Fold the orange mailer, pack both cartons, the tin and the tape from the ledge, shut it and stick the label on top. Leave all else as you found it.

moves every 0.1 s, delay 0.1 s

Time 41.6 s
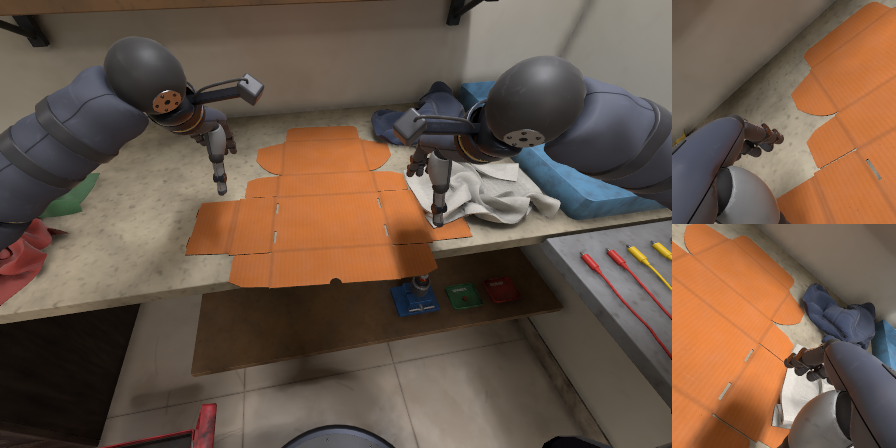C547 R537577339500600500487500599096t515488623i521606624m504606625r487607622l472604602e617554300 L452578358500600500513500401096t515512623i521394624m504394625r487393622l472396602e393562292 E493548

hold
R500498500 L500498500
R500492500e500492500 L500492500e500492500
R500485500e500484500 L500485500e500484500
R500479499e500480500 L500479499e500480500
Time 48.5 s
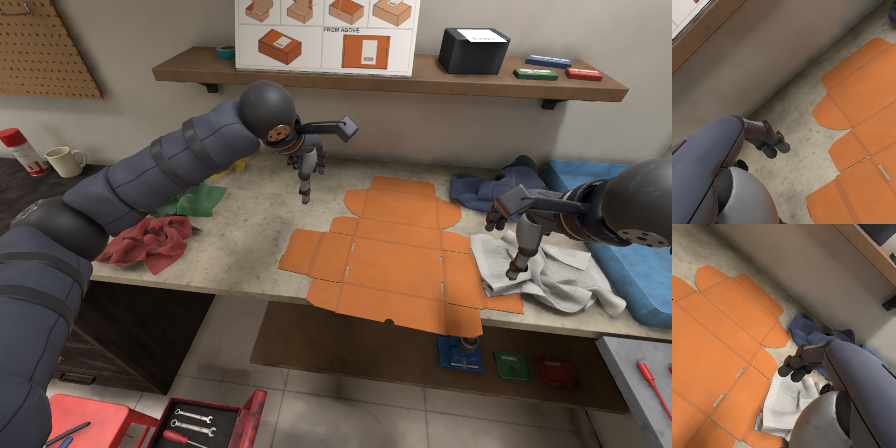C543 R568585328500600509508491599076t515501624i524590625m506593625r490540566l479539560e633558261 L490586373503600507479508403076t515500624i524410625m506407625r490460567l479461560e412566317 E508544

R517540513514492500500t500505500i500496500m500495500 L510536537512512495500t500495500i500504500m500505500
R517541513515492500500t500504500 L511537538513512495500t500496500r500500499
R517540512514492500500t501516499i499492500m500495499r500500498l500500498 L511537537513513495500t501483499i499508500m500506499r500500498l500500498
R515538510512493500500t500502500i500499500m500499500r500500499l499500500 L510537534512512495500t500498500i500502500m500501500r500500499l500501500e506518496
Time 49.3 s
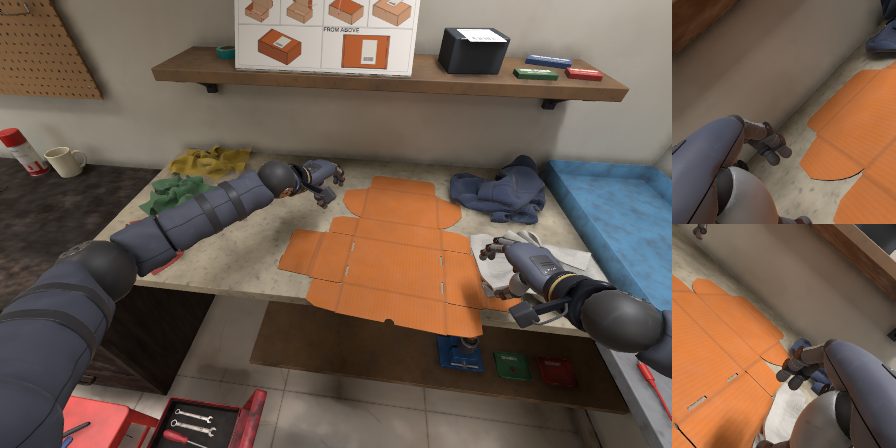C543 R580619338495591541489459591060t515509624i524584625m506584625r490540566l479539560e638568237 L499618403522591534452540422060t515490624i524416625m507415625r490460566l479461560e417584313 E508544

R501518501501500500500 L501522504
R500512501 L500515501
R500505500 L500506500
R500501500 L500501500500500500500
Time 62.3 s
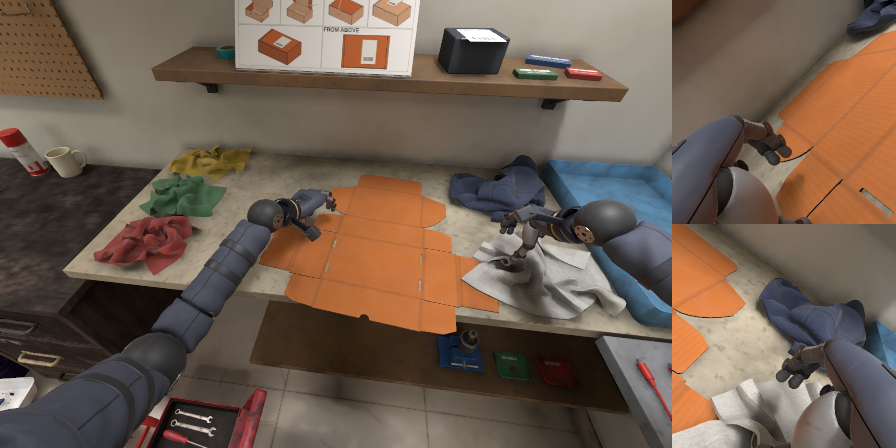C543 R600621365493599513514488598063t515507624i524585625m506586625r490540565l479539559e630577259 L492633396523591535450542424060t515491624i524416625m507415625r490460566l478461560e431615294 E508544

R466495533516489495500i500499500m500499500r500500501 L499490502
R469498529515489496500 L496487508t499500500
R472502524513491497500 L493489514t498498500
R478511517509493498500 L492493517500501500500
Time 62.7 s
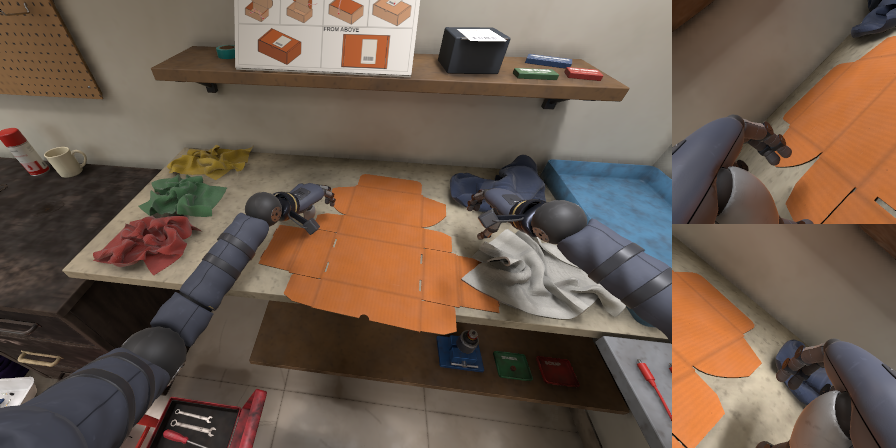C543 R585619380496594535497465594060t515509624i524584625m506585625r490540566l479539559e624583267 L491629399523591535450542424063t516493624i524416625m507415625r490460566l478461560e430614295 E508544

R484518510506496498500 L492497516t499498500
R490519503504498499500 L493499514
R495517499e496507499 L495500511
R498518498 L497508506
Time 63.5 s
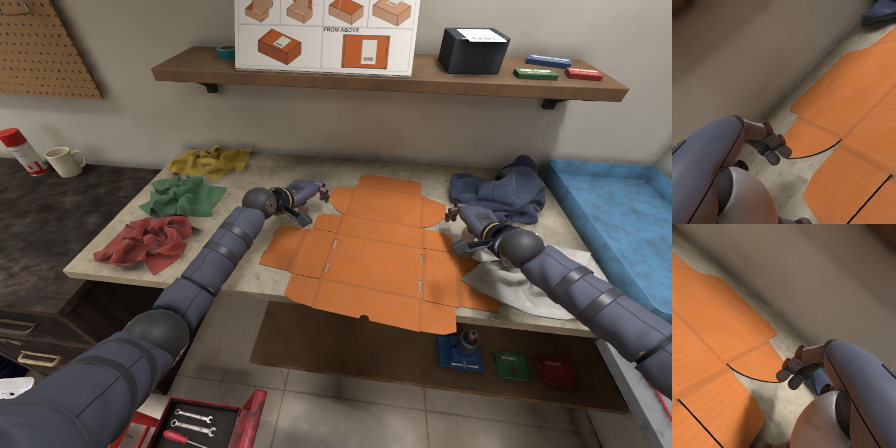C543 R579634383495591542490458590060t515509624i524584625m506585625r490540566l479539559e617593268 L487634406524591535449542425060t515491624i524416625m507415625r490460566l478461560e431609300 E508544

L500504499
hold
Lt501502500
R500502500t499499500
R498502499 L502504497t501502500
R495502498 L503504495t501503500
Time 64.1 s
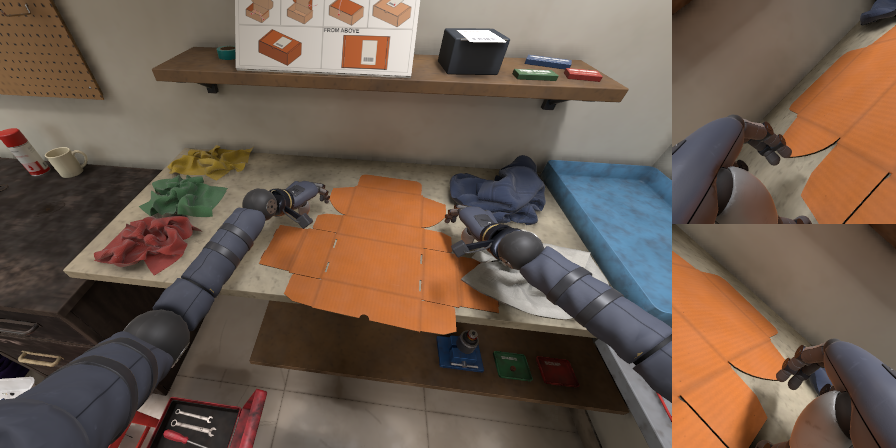C543 R579634384495591542490458590059t515510624i524584625m506585625r490540566l479539559e617593269 L487634407523591535449542425059t515489624i524416625m507415625r490460566l478461560e431609300 E508544

R494502497 L503504494
R494502496t501498501 L502503494
R492502498t502497501 L497503494t502505500
R489502500500499500500 L490503495500499500500t503505501
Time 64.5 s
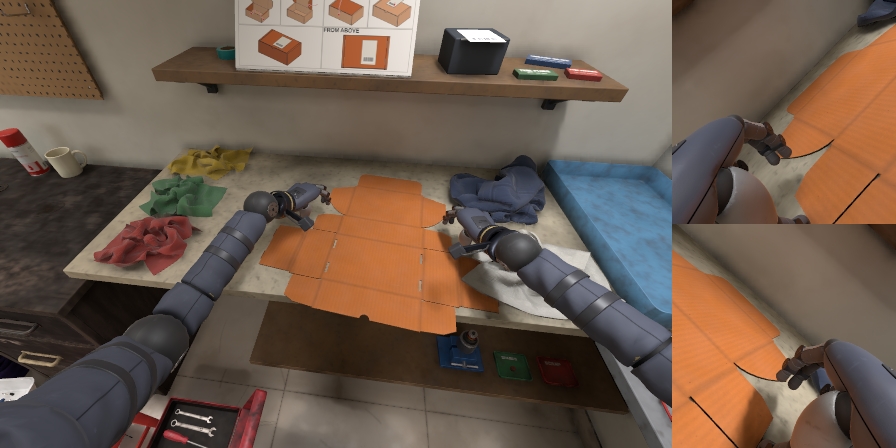C543 R577634382496591542490458590058t513512624i524584625m506585625r490540566l479539559e616595268 L489634404523591535449542425058t514488624i524416625m507415625r490460566l478461560e431611299 E508544

R484502500t503496500 L485503496499498500500t502506501
R480502500500498500500t503496500 L481504495499498500500
R478502499500498501500t504496500 L477504493500498500500t499507500
R476502498500498501500t505496500 L475504491500498500500t498507499
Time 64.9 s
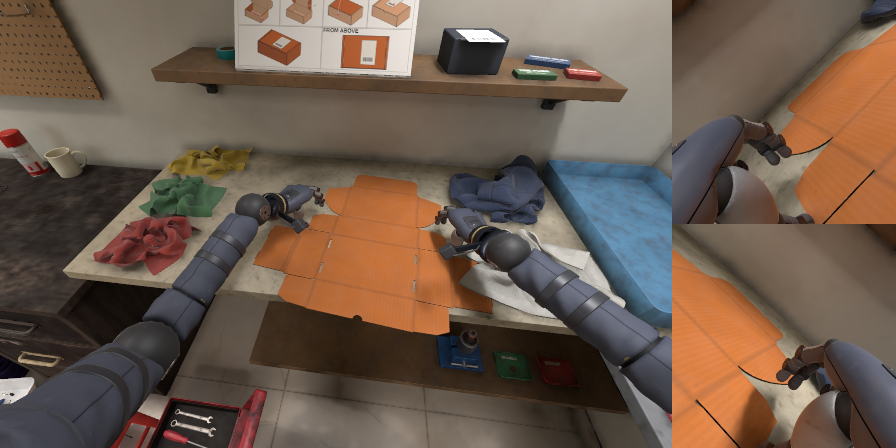C543 R571634382495591542488458590059t512510625i524584625m506585625r490540566l479539559e614596269 L483634402523591535451542424058t517489625i524416625m507415625r490460566l478461560e427612296 E508544

R474503497500498500500 L473504489499498500500
R473503495500498500500t505497500 L472504487499498500500t497507499
R473503493500498501500t505497500 L472504486500498500500t497507500
R473502492500498501500t505497500 L472504485500498500500t497507500
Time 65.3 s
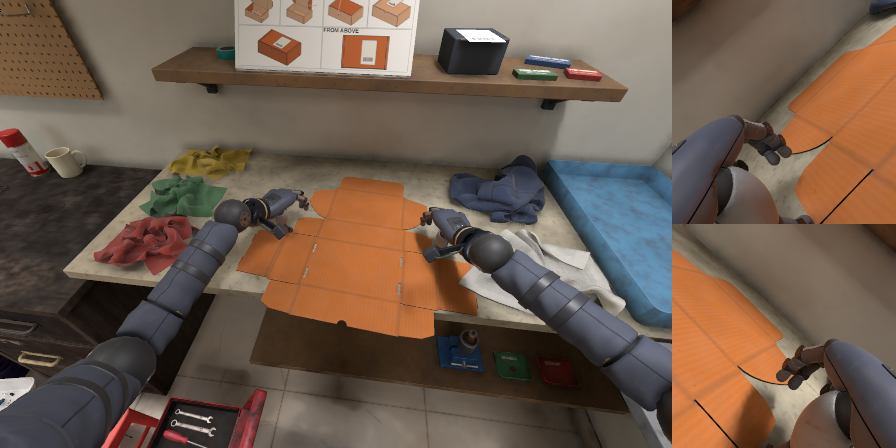C543 R561634380494591542486458589060t514509624i524584625m506585625r490540566l479539559e611599271 L472634398522591536454542422059t517490624i524416625m507415625r490460566l478461560e419614290 E508544

R473502492500498500500t505497500e493505502 L473504484500497501500
R474503491500498500500t504497500 L474504484
R476502491500498500500 L476504484499498500500t498508500
R478502491500498500500 L478504485
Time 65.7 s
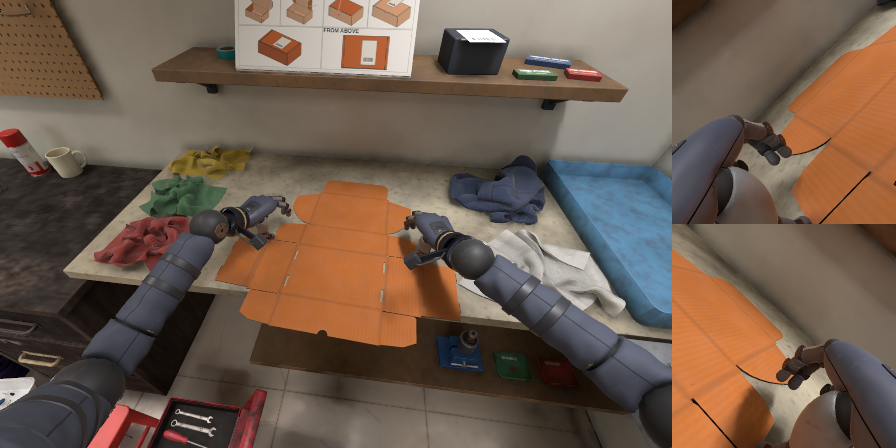C543 R550634377492591542483458589060t516509624i524584625m506585625r490540566l479539559e607601271 L461634391520591537456542421059t515490624i524416625m507415625r490460566l478461560e410615283 E508544

R481502492500498501500 L482504487500499500500
R486503493 L485504489500499500500
R491502496t502498500 L491504493
hold
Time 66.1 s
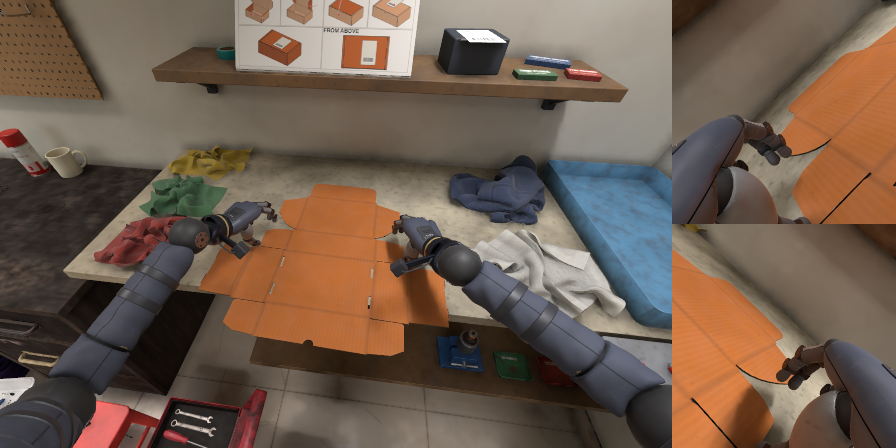C543 R543634373491591541481458589060t516509624i524584625m506585625r490540566l479539559e605604271 L453634386520590538458543420060t514490625i524416625m507415625r490460566l478461560e404614276 E508544

Lt500507499
hold
hold
Rt501498501 Le511510497
Lt501507500e522517495
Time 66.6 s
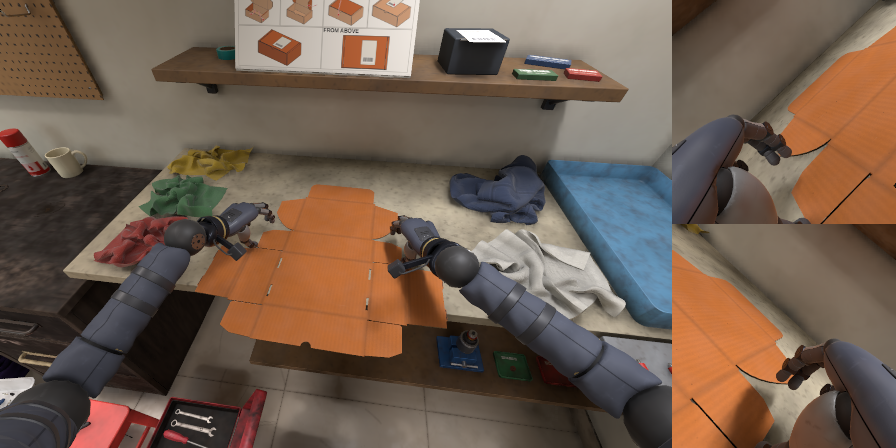C543 R542634373491591541481458589061t516509624i524584625m506585625r490540566l479539559e605604271 L452634385520591537458542420061t514491624i524416625m507415625r490460566l478461560e403614275 E508544

Le525517495
R500503500 Le526515496
Lt501506500e519511497
Rt501498500
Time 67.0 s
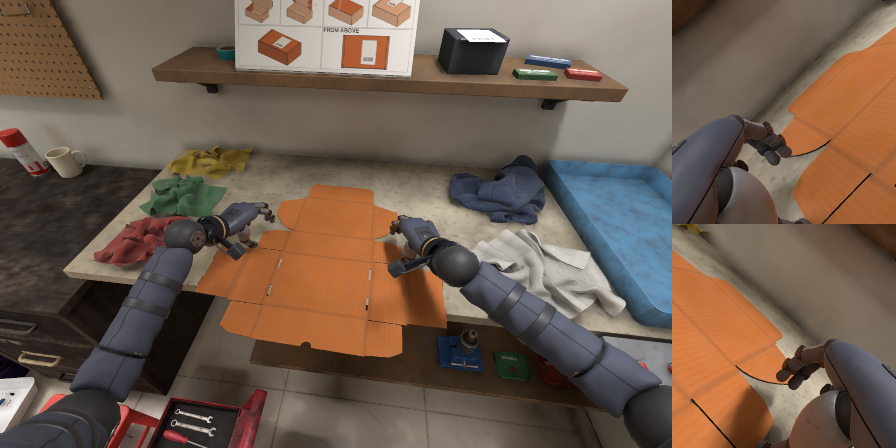C543 R542634373491591541481458589060t516509625i524584625m506585625r490540566l479539559e605604271 L452634385520590538458543420061t514492624i524416625m507415625r490460566l478461560e415622274 E508544

Rt500498499
hold
hold
R499501499500499500500t500499500i500499500m500499500 L500502499t501507500i500499500m500499500
R495493492501498500500t499509500i500490500m500491500 L504492497499503501500t502516499i500491500m500491500
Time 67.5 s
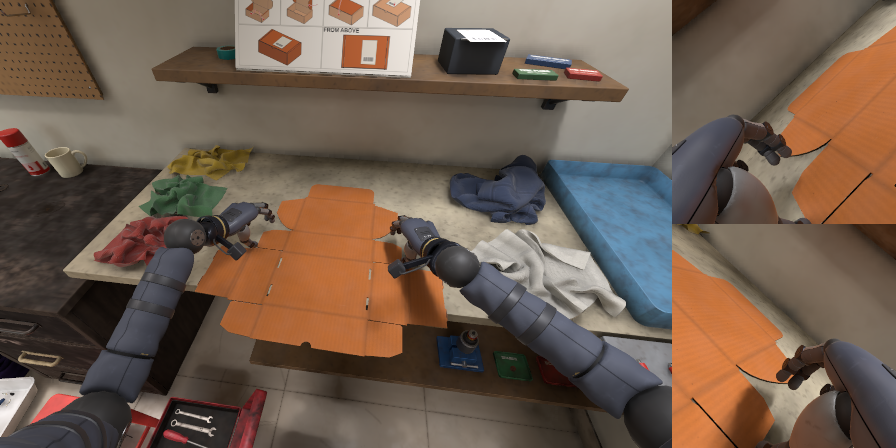C543 R542634373491591541481458589060t516509624i524584625m506585625r490540566l479539559e605604271 L452634385520591537458542420061t514491624i524416625m507415625r490460566l478461560e415622274 E508544

R490485482503496501500t500505500i500497500m500498499 L509481495497507502500t502517499
R484484467505493503500t501519498i499492499m500492498r500500498l500500499 L520480491496515503500t501509500
R479489454507490503500t503533492i498485498m499485496r500500497l500500497 L530488486493523505500t499497501
R476493448508488504500t500499501i500498501m500498501r500500501l500500501e513507469 L535494484492526506500t499493501
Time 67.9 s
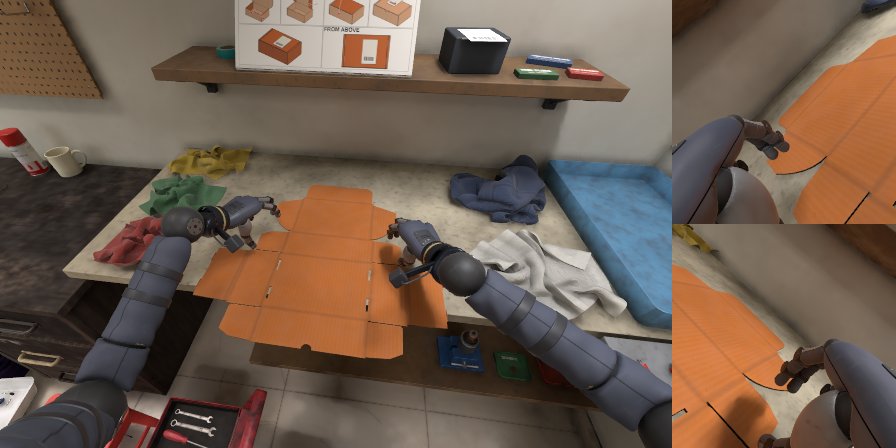C543 R536629361485588545475452584038t516523623i523575625m506576624r490540565l478539559e610606263 L459628381522593529443536426085t516507624i524407625m507407625r490460566l478461560e412616281 E508544

R475495448508488504500t499492502i501502501m500502502r500500502 L537496483491528506500
R474496447507488504500t498486503i501503501m500502502l500500502 L538498483491528506500
R473496447507487504500 L538498483491528506500t500499500
R474496447508487504500m500498500 L538498483491528506500
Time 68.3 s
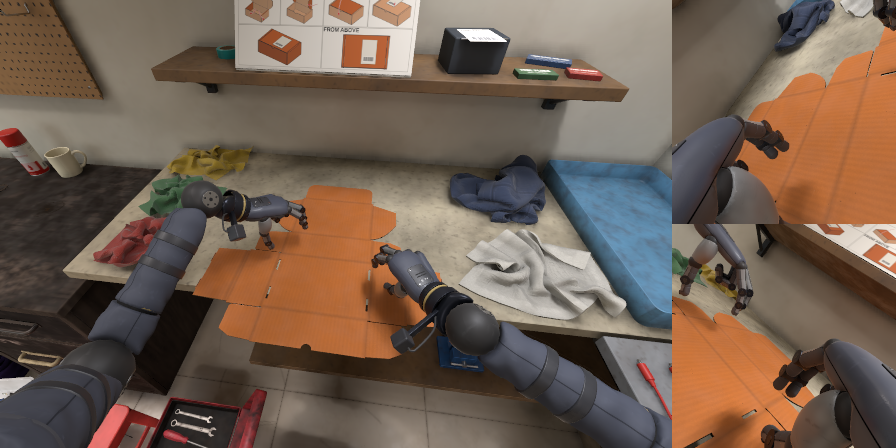C543 R526626341473582551465443574036t515523624i524573625m506574625r490540566l478539560e613609252 L473626374521597510417523449079t515500625i524407625m507407625r490460566l478461560e414611291 E508544

R474497447508488504500l501500500 L538498483492528506500
R471503450507489504500e495512467 L538498483492527506500
R468512455506490503500 L537499484492526506500
R468525467504493502500 L532507486492523505500
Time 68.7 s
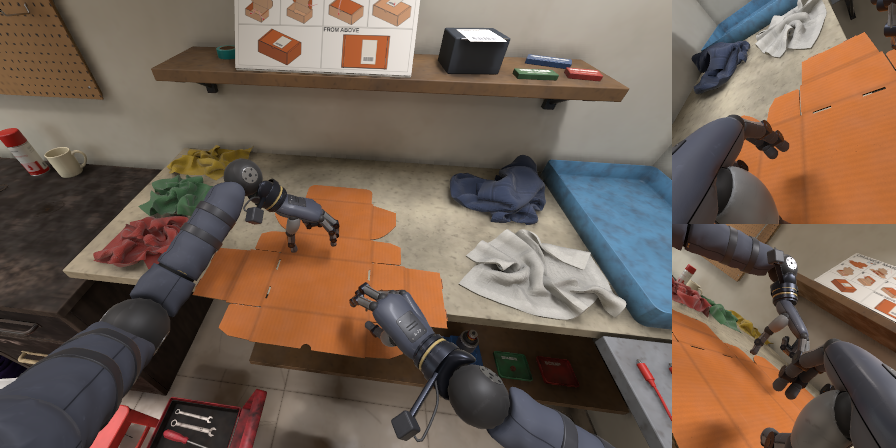C543 R513625318459574554456432559036t515521624i524572626m506572625r490540566l479539560e612614237 L490626366511599490401509487078t515500625i524407625m507407625r490460566l478461560e426604304 E508544

R469534480 L526516488494519504500
R471530497500499501500 L516524493496512502500
R475522511 L507527497498505501500
R481512519 L501524500
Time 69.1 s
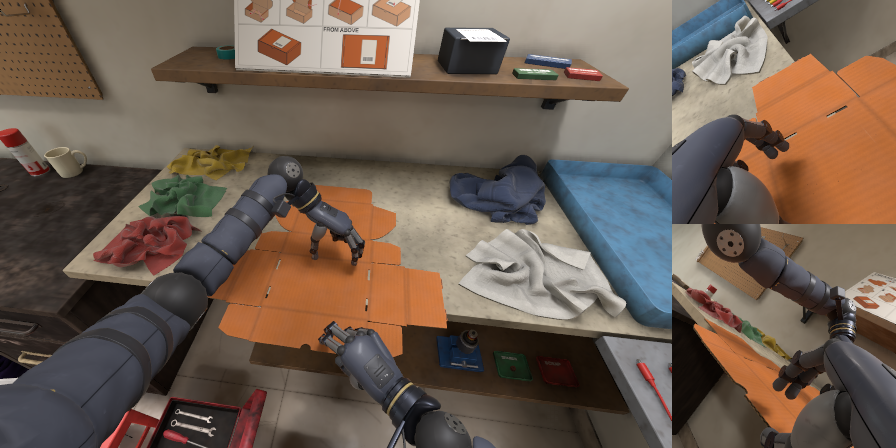C543 R499637309454571554454429554036t515521624i524572626m506572625r490540566l479539560e599623226 L501632360500598479401503515078t515500625i524407625m507407625r490460566l478461560e439599311 E508544

R487501520 L500517500
R494483515498504498500 L499512500
R499469510496508497500 Lt498498500m499500501
R500467511495509497500t499503500 Lm499499501
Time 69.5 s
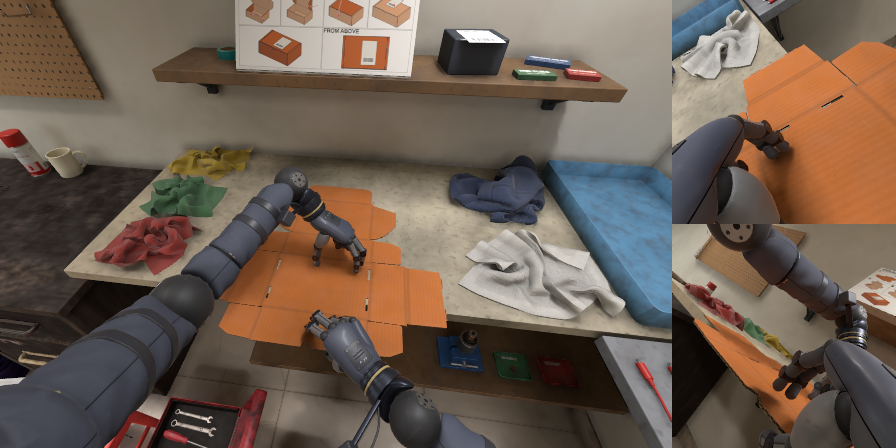C543 R493637316456572554455430555039t516519624i524572626m506572625r490540566l479539560e593626235 L502637361499598479401503516080t517502624i524407625m507407624r490460566l478461560e441599311 E508544

R501471516495509496500t499505500e490500528 Lt497497500
R502476521495510496500e487500529 Lt497496500m499498501
R503480526495510497500t499503500i500499500 Lt497495500
R504484530494510497500t500511498i500495499m500496499r500500499l500500499 Lt497495501
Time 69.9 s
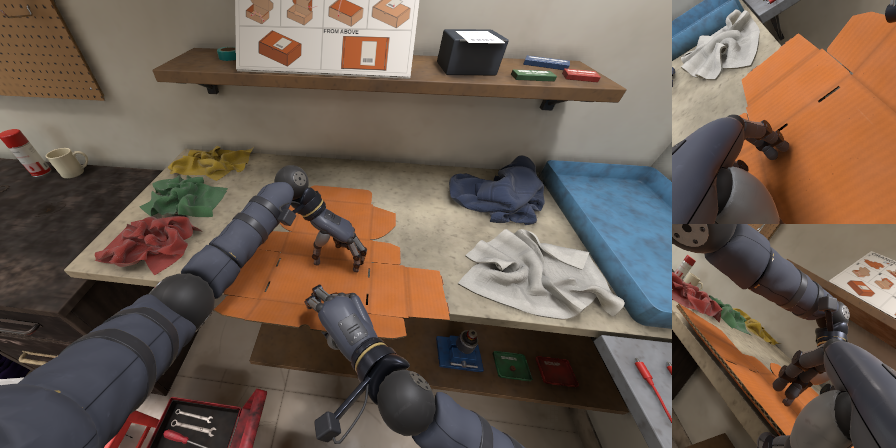C543 R494625322467577554460437566040t516517625i524572626m506572625r490540566l479539560e589627246 L502636361499598480401502516080t516502624i524407625m507408624r490460566l478461560e441599312 E508544

R505489531494509497500t501522495i499490497m500491497r500500497l500500497 Lt497495501m499498502
R507495533495509498500t501536490i498485496m500486495 Lt497495501
R507500533495510498500t501537488i498487496m500487495r500500497l501500497 Lt496494501
R505504530495509498500t501525491i499494498m500494498r500500497
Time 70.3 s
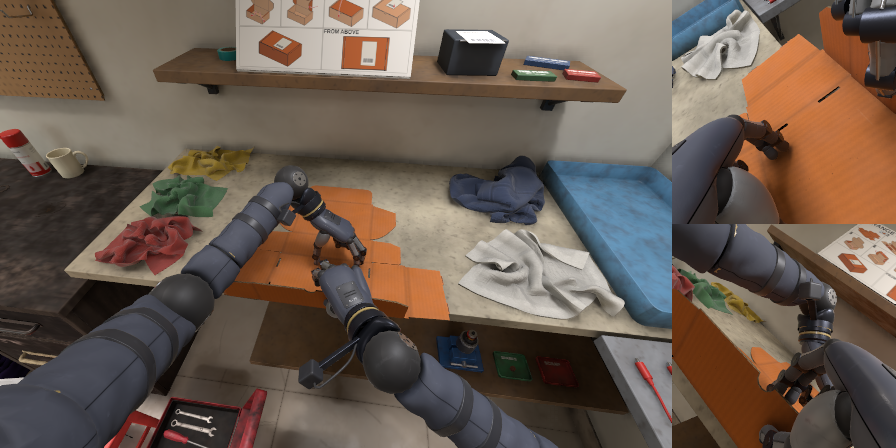C543 R496620333478583551468444576020t518527623i522562623m506563622r490540564l479540557e581627256 L502636361499598480401502516080t516502624i524407625m506407625r490460566l478461560e441599312 E508544

R506507528497508498500i500494498r500500497l500500498 Lm500497501
R507509525500506499500t497524491i500493498r500500497l500500498 Lt502493501
R506509521503503500500t496519493i500495499m500502501r500500497l500500498e501499503 Lt506494501i500502500m502502500
R504505514t495523493i499489498m500496501l500501498e504498502 Lt507489501i500505500m502506500r500499498l500500498
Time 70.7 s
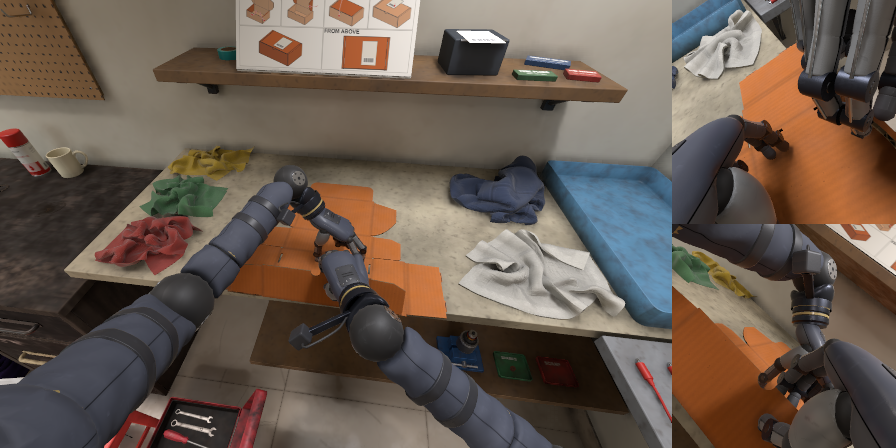C543 R498624342485587547476451583015t524529623i522562624m506557620r490540560l479540554e575626260 L502637362500598481401503516080t507501624i524407625m504405625r490460566l478461560e441599311 E508544

R503500508t496520495i499490498r500500498l500500498 Lt508482502i500508501m502510500r500500497l501500497
R500496496501499500500t497503500i500497500m500500502r500500501l500500501 L498512497t508483502r500500497
R497490487501496500500t496489504i501505501m500508503r500500504l500500503 Lt507487501i500501500m500506500r500500497l501499497
R496490481502494501500t496477506i502514502m500516504l500499503 Lt507491501i500497499m500502500r500500497
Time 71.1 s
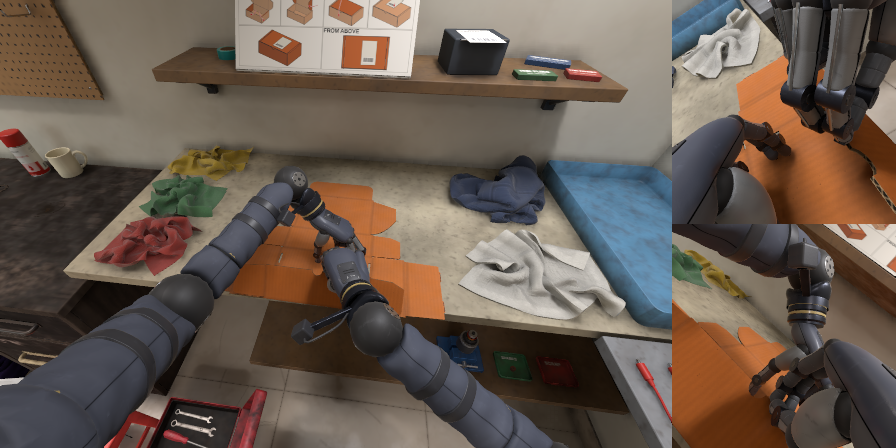C543 R498623342485585550475448582000t519545619i522557624m506555622r491540559l479540553e577626260 L502637361499598481401502516071t508498624i524415626m507410625r490460563l479461557e441599311 E508544

R499491481502494501500t497482505i501508502m500509502r499501505l500499505 Lt506495501i500496500m500499501r500500497l500500498
R510485489494498498500t498479502i501512501m500512501 Lt506498501i500496500r500499497l500500498
R522478497484504495500t498484500i500507500r500500503 Lt505499501i500497500m500498501r500499499l500499499
R526475501481506494500t498488500e496483536 Lt505499501m500497501l500499501
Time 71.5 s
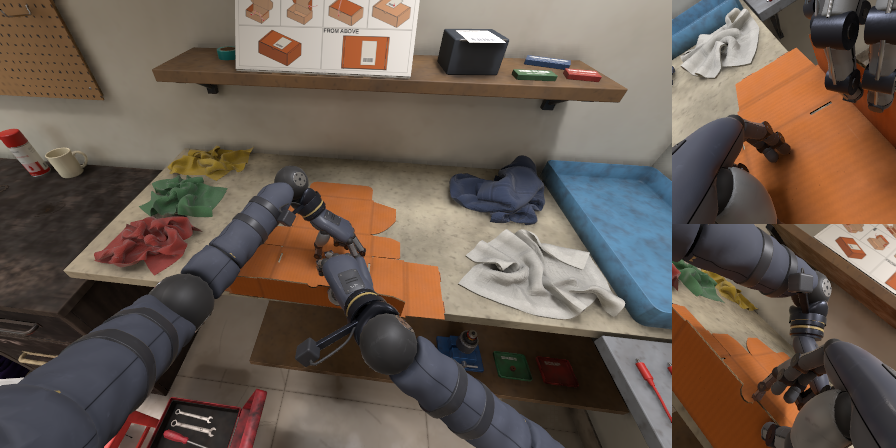C543 R501617335484588545470453583036t516520625i524571626m506571625r490540565l478539559e579624263 L502637361499598481401502516072t510497624i524410626m506411625r490459559l479460554e441599311 E508544

R523478501483505494500t499497500r500500501e499480537 Lt505500501r500500502l500500502
R514487500489503496500t500504500e501485524 Li500499500r500500502
R504496501t501507500 Lm500496501r500500502l501501502
Lt505501500i500499500r500500502
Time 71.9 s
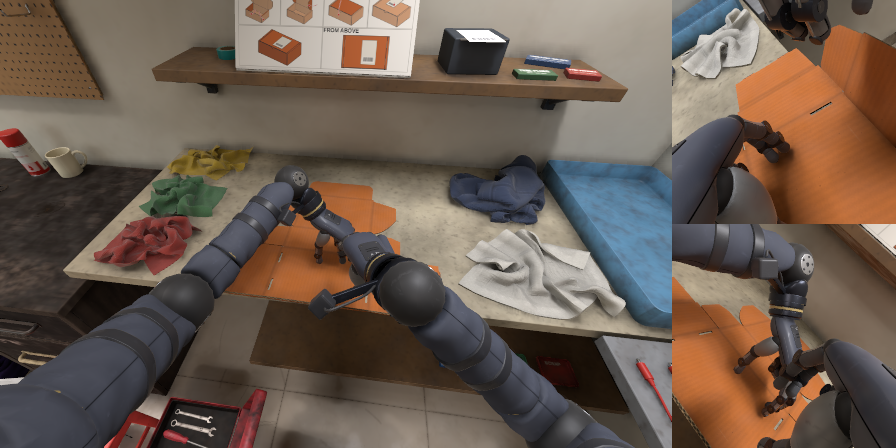C543 R509609334492596527473472592045t514514625i524574625m506575625r490540566l478539559e579618273 L502637361499598481401502516072t510497624i524409626m506412625r490459561l478460555e441599311 E508544

Ll500500502
Lr500500502
Ll500500501
R500500502
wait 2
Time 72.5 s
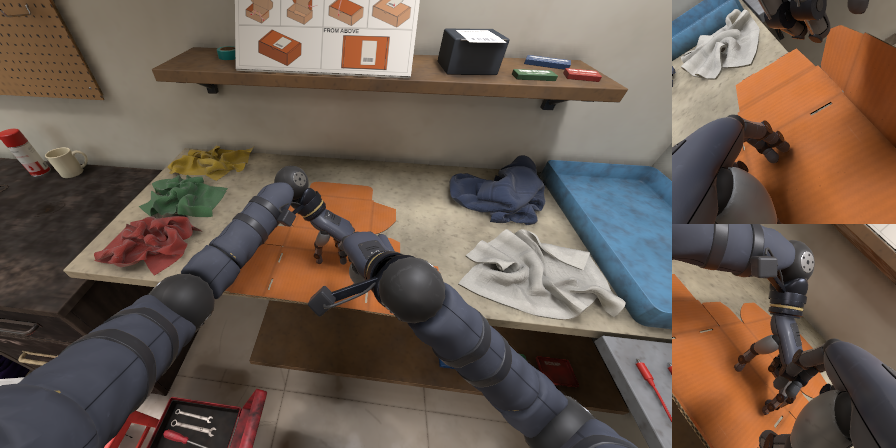C543 R509609334492596526473472592040t515519625i524574625m506575625r490540566l478539559e578618273 L502637361499598481401502516073t510498624i524408626m506412625r490459564l479460558e441599311 E508544

hold
R508500502499500504500t500505500i500495500m500495500 L496503496498495500500
R517499503497501508500 L495496495499489500500r500500501l500500501
R523499502496501510500t500505500i500495500m500495500 L494495494501482501500r500500502
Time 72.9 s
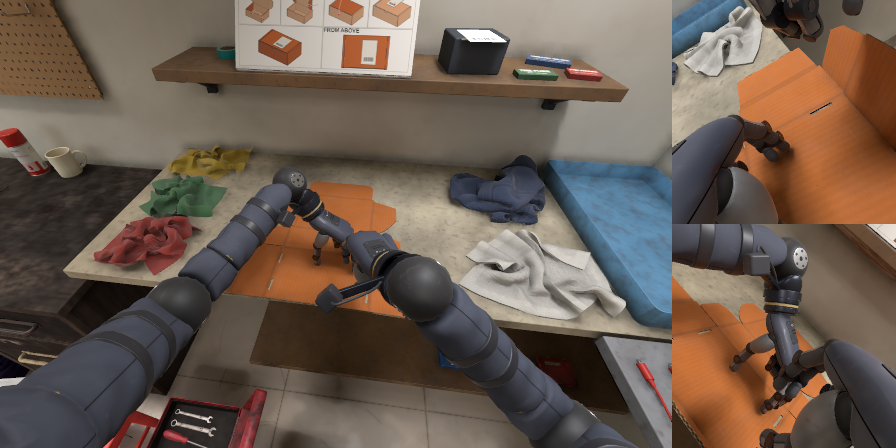C543 R511609334489596525475473593035t515521625i524571625m506572625r490540566l478539559e580618272 L501636360500598480401502512075t514498624i524408626m506409625r490459564l479460558e440600309 E508544

R526498500497500511500t500505500i500495500m500495500 L492496492503475502500l500500501
R529497500497500512500t500501500i500499500m500499500 L491498490504471503500
R530497501496501513500t501511497i499494499m500494498r500500499 L491499491504470503500e480521473
R531498502495501514500t500502500i500498500m500498500r500500501 L492500492504470503500
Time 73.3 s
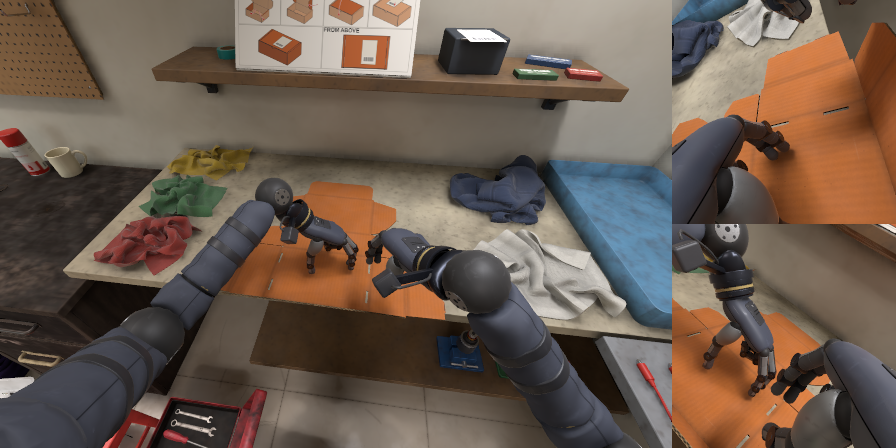C543 R522608334472594520480474595026t515526625i524567625m506567625r490540566l478539559e589619264 L498635357502599485404498473076t515498624i524408626m506408626r490459566l478461559e430608301 E508544

R531499502495500514500t500510498i500495499m500495499r500500499l501500499 L492500492504471503500
R530500503496500514500t499497501i500501501m500501501r500500501l501500501 L492500492504471503500
R527500505496501514500 L492500491504471503500
R523502510495501514500l500500501 L493500492503473503500
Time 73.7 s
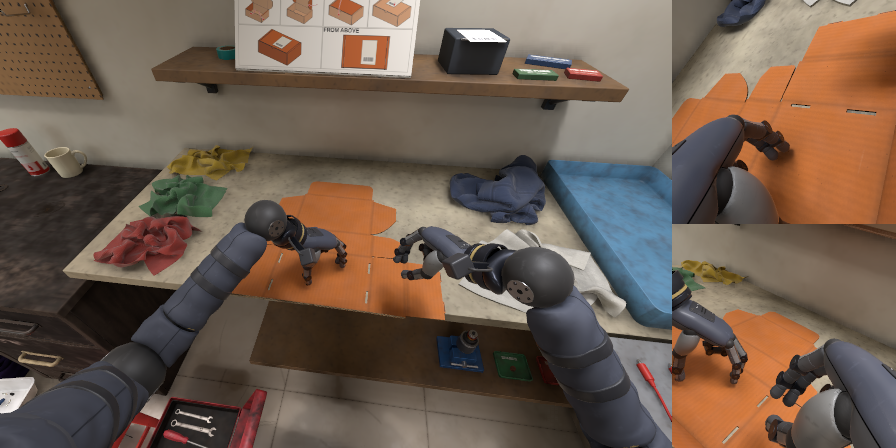C543 R535607335452587514486477596017t515532624i523564625m506564625r490540566l479539559e599619254 L494635354503600493425498434076t515498624i524408626m506408626r490459566l478461559e424616290 E508544

R520504516495500513500 L494500494503476503500
R516506522496501513500r500500499 L495500495503480502500
R513507526496501514500 L495501495502484502500
R510507527496501514500 L496505491501489502500
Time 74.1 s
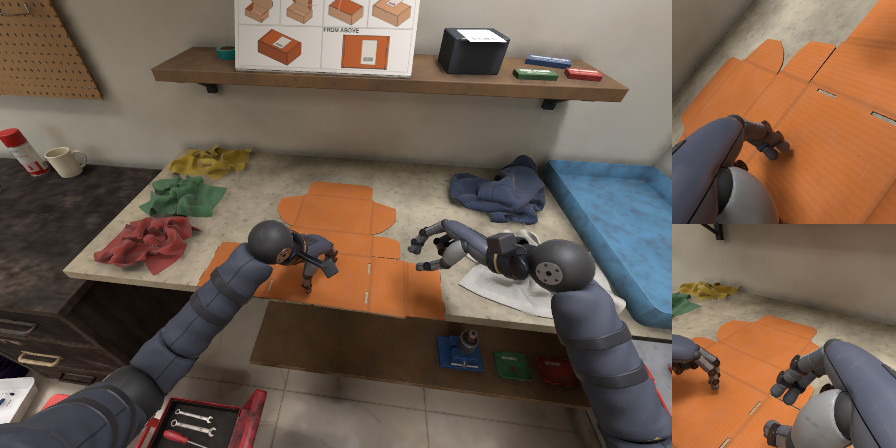C543 R542608343435576508492482598022t515528624i523565626m506565625r490540566l479539560e601618251 L491635351501600499452500412076t515498624i524408626m506408626r490459566l478461559e424620283 E508544

R509508528496501514500 L497507489501494501500
R509508528495501514500 L498506488
R510508527495501513500 L498502489500499500500
R510508527496500513500 L498501489
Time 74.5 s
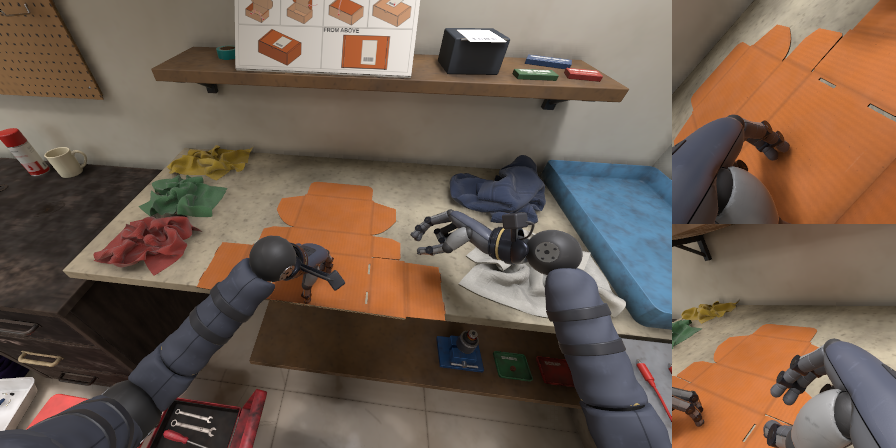C543 R546611355420560504496488599022t515528624i523565626m506565625r490540566l479539560e598618256 L490637346500600500460500408075t514497625i524408626m506408626r490459566l478461559e424623279 E508544

R509508527496501513500 L499501490t501502500
R509508527496501513500 L499501494
R509508525496501513500
R508507524496501512500 L501502504498500501500t501503499m500500499
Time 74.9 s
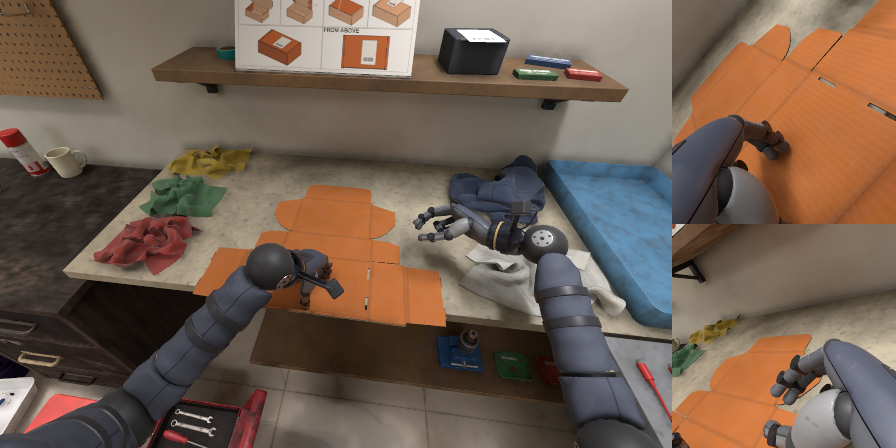C543 R550614367410543501498494600022t515528624i523565626m506565625r490540566l479539560e593617265 L490637343500600500460500408075t515497625i524408626m506408626r490459566l478461559e423624276 E508544

R506508522497501510500 L502504508496500502500
R503511519497501509500 L501507507t500501500m500498500
R501514516497501507500 L499509503500500500500t499499500m500497500
R497515512498500505500 L498509499507500499500i500496499
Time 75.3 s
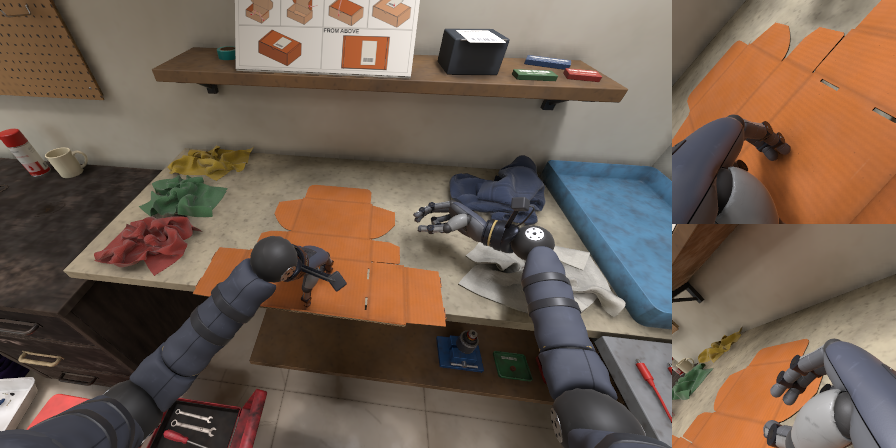C543 R552617376404528500500499600022t515528624i523565626m506565625r490540566l479539560e588614274 L490637346500600498460498408075t515500624i524411626m506409625r490459566l478461559e425623279 E508544

R494515509499500503500 L498507497514500499500t500499500i500495499
R494515505 L498506496518500499500m500499501
R494512503 L498506495520500498500i500499500
R494511502 L498507495520500497500i500501500
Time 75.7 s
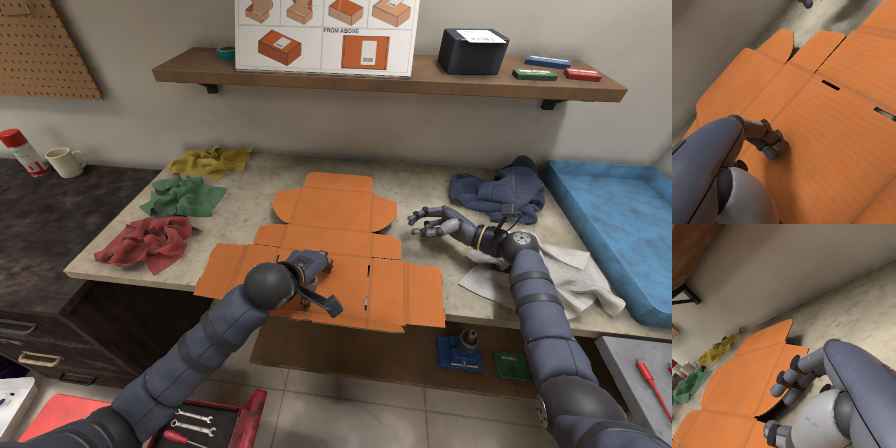C543 R550623379403524500500500600022t515528624i523565626m506565625r490540566l479539560e584613277 L490636345502598521461520410078t515500624i524407625m507408625r490459566l478461559e420625271 E508544

R493510503 L498507496519500497500t499498501
R483506505 L499508498513500498500
R471503507
R465502507 Lt500498501
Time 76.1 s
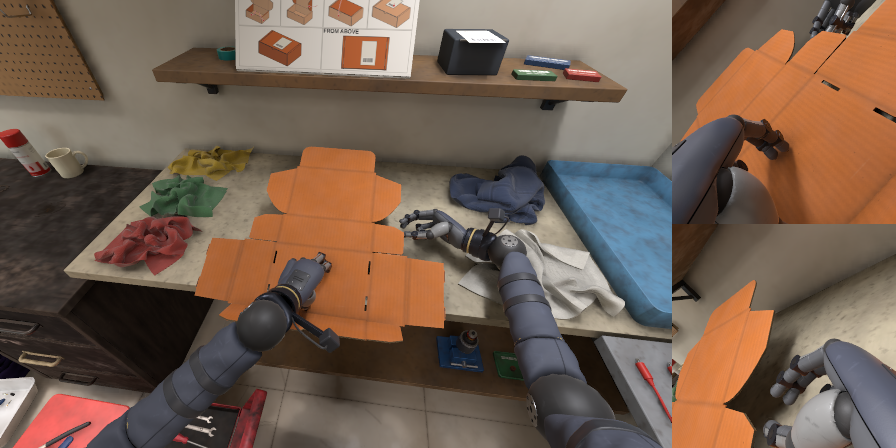C543 R544626381403524500500500600022t515528624i523565626m506565625r490540566l479539560e581613279 L490635343506591542462541417077t514499624i524408625m506407625r490459566l478461559e416627259 E508544

R464501507 L499510504
R467501507
R469501507 Lm500500501
R474501506 Lt501500500i500501501
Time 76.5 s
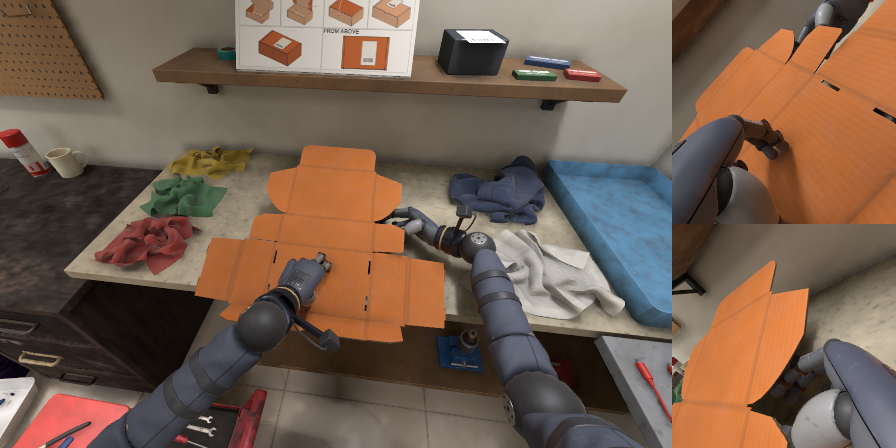C543 R529626383403524500500500600022t515528624i523565626m506565625r490540566l479539560e573615280 L490635343506591542462541417077t514499625i524408625m506407625r490459566l478461559e416627258 E508544

R480501505 Lt501495500i500504501m500504500r500500499
R488502504t501500500 Lt501489501i500507501m500506500r500500497l501500497
Lt501482500i499509500m500509499
Lt501484501i499505500m500509500r500500497
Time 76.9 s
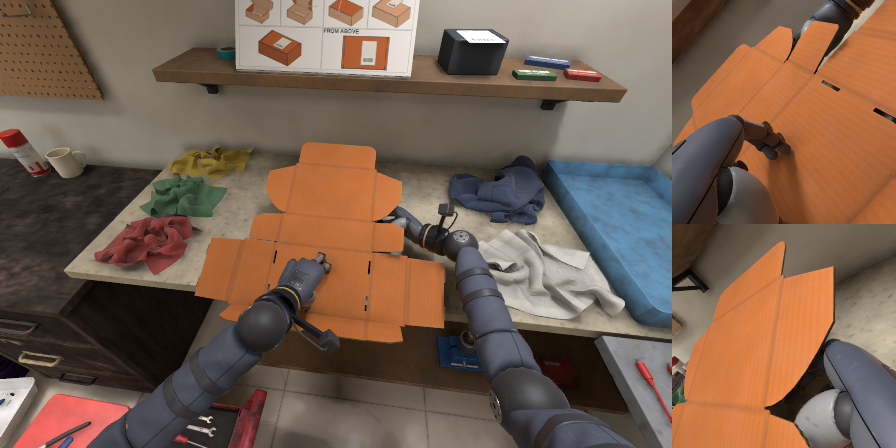C543 R521626384403524500500500600022t515528624i523565626m506565625r490540566l479539560e569615281 L490635343506591542462541417074t515499625i524412626m506408625r490459564l479460558e416627258 E508544

Lt501487500i500503500m500504500r499500497l500500498
R500500502 L499509505499500501500t501492500i500501500m500498500l500500498
R500496500 L499507506495500502500t501494500i500499500m500497501r500500497l500500498
R500493499 L500506507490500502500t501496500i500499500m500496501l500499498
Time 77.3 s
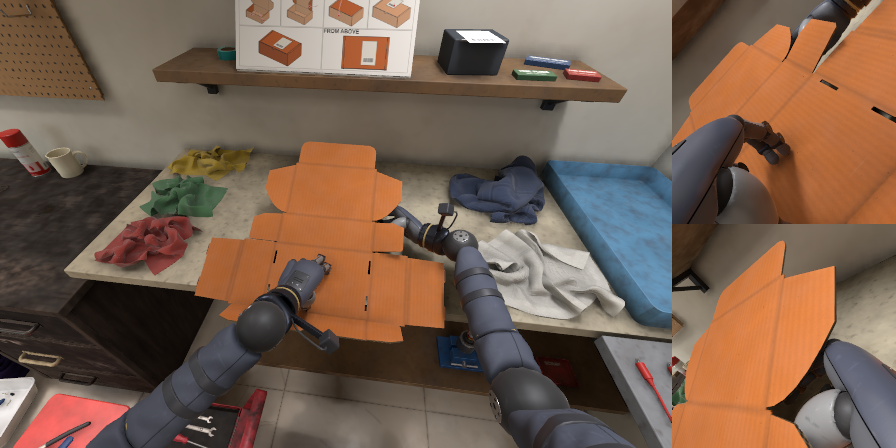C543 R521626384403524500500500600022t515528624i523565626m506565625r490540566l479539560e569615281 L490635343506591540461539416070t515497625i523411626m506414625r490460561l479460555e416627258 E508544

R500496500499500498500 L500506508486499502500t500498500i500498500r500499499l500499499
R500501500500500497500 L500507508483499503500t500501500m500495501l500500501
R500505499500500497500 L500510508480500505500t500505500i500495500m500492501r500500504l500501503
R499507498499500497500t505497501 L500512509477500506500i500494500m500491501l500501503
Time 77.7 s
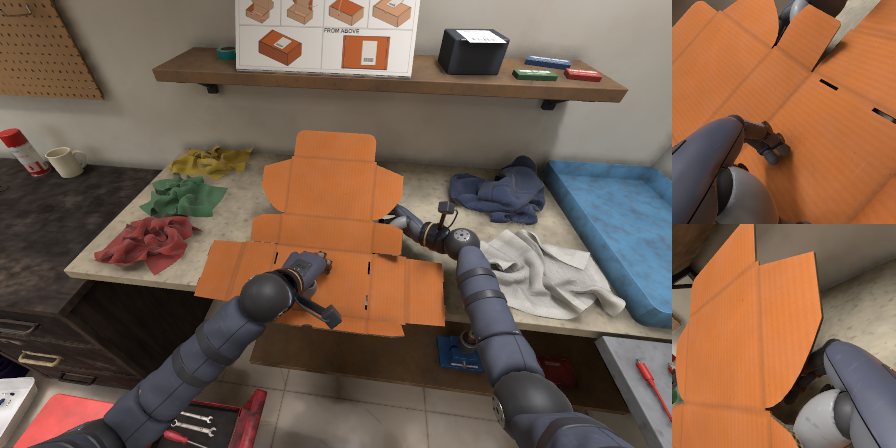C543 R522625383404527500500499600019t512531624i523565626m506565625r490540566l479539560e570615280 L490635344503598522461521410066t515494625i523412626m506414625r490459560l478460554e419626267 E508544

R498507497499500497500t506496501 L501512509475500507500t500504500i501493500m501489501
R498506495500500497500 L501510507476500507500i501493500m501490501r500500502l500500502
R497499489500500496500t506496501e513506489 L501507504484500505500i501493499r500500502
R496493483499500496500t504495501e522507484 Li501492499r500500502l501500502
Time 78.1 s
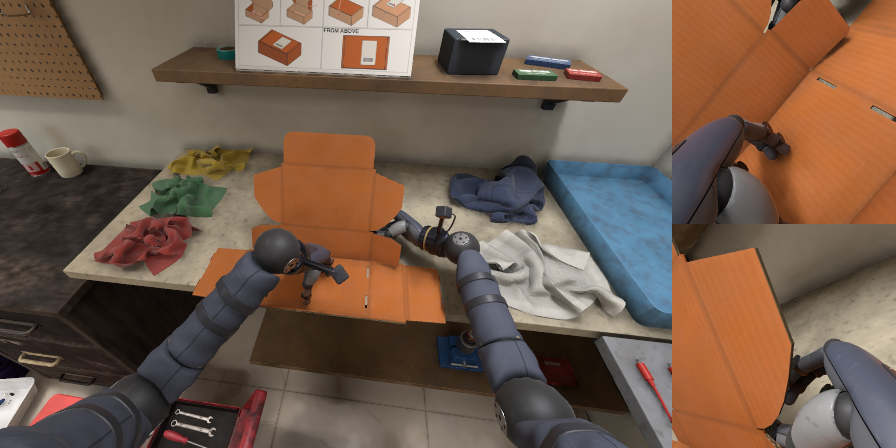C543 R521628381405531500500499600020t515530624i523565626m506565625r490540566l479539560e570616278 L490636346496600491460491409075t515499625i523411626m506407625r490459564l478461558e427623281 E508544

R495492481e523507483 Li501491499m500494501r500500502
R495495483e520504485 Li501491499m500494501
R497499490t502495501 Li501491499l500500501
R499501497 Li501491499
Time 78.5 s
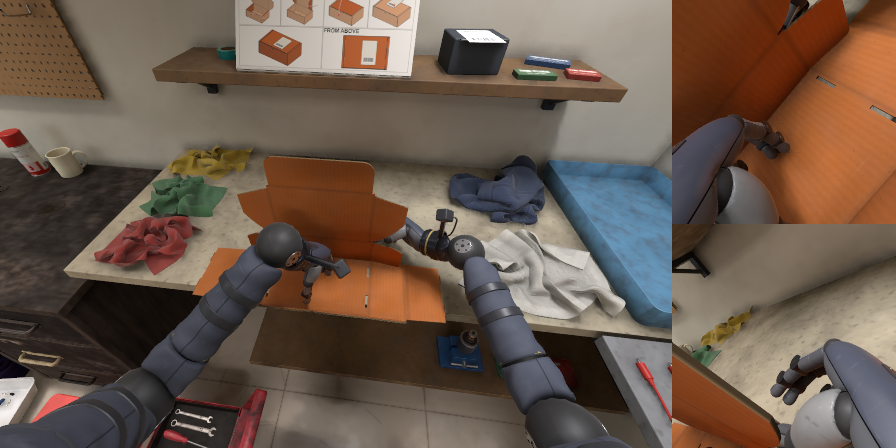C543 R520624373406534500500500600021t517529625i523565626m506565625r490540566l479539560e579619272 L490636346496599490460489409077t515499625i524408626m506407625r490459566l479461559e428622284 E508544

Rt500496501 Li500494499
R499502501500500499500t500496500
Rt499496500
L499510500i500498499
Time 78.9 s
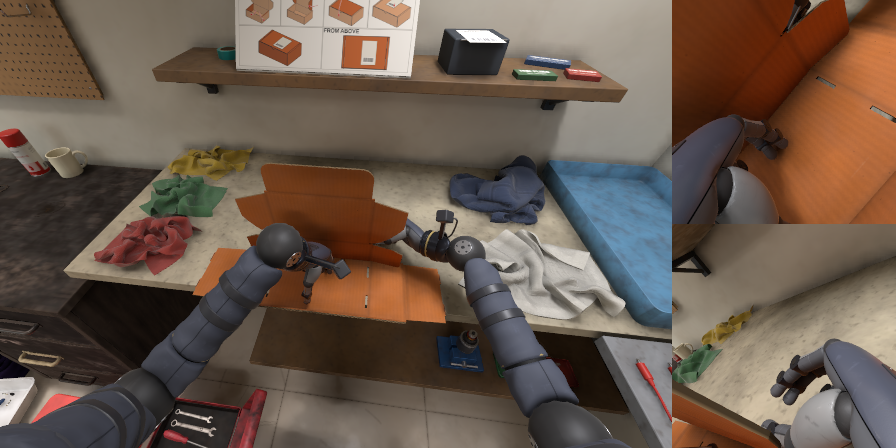C543 R520624373406534500499500600022t517528625i523565626m506565625r490540566l479539560e580619271 L490636346495599490460489409080t515499625i524403625m506407624r490459566l479461560e428622283 E508544

R500503504t498497500 Li500499500
R501507518499499501500 Li500501500
R503513531500497502500 Li500504500m501494502
R503519532500498504500t498498500 Li500505501
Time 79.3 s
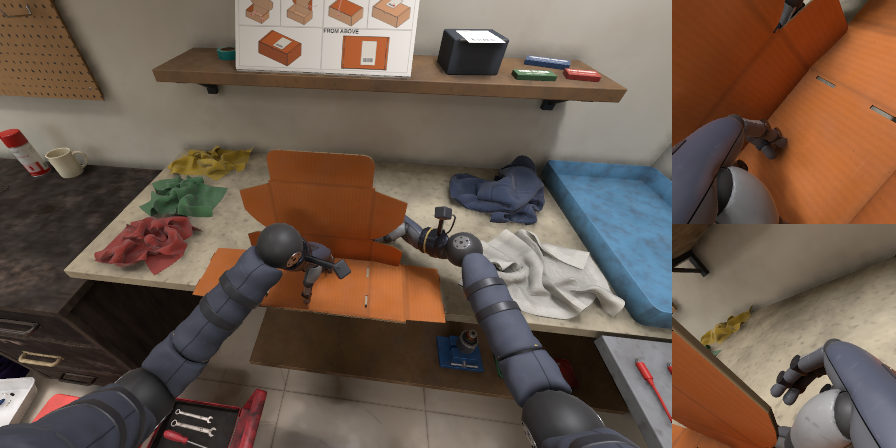C543 R520627380405533497497500600024t516527624i523565626m506565625r490540566l479539560e576615278 L490636346495599490460489409080t515499625i524402624m506407624r490459566l479461560e428622284 E508544

R504521525500500504500t499503500i500494499m500496500 Li500505501
R510514513500500495500t499505500i500493499m500495500 Li499505501
R518506503500500484500t500506500i500494500m500495500
R529505496501500478500t500505500m500495500 Li499505501m500493503
